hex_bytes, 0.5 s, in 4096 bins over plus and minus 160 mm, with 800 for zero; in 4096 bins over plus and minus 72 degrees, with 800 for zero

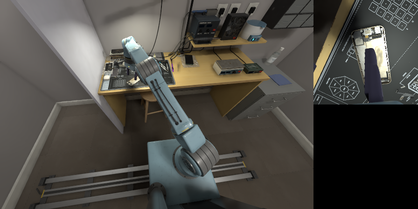R -210 516 629, -21 94 -25, -75 1 66, 72. Base. Camera 612, 0 83 56, 100 0 0

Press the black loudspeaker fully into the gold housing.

done
